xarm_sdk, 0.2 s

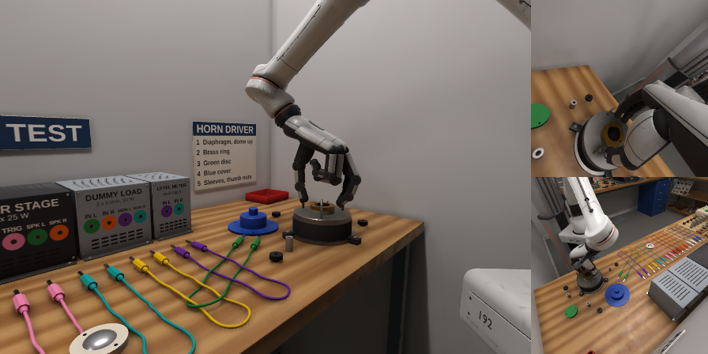R 314 -433 894, -1 0 -100, -95 30 1, 66, tips 21 22 177, 34 110 178, 9 110 178, -14 57 94, -31 56 84. Base. Camera 422 260 1038, 4 -99 -14, -100 -4 0
arm.set_servo_cartesian([313.7, -432.7, 894.5, 179.6, 0.1, -107.7])
arm.set_gripper_position(414)
arm.move_thumb(21.0, 22.3, 176.8)
arm.move_index(34.0, 109.9, 178.2)
arm.move_middle(9.3, 110.1, 178.3)
arm.move_ring(-13.9, 57.1, 93.7)
arm.move_little(-30.6, 55.6, 84.3)
base.move(0.0, 0.0, 0.0)

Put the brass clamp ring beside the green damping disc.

arm.set_servo_cartesian([313.7, -432.9, 880.5, 179.7, 0.3, -107.7])
arm.set_gripper_position(413)
arm.move_thumb(21.1, 22.3, 176.8)
arm.move_index(34.0, 109.1, 178.2)
arm.move_middle(9.3, 110.2, 178.2)
arm.move_ring(-14.0, 57.1, 93.9)
arm.move_little(-29.9, 55.7, 83.8)
base.move(0.0, 0.1, 0.0)
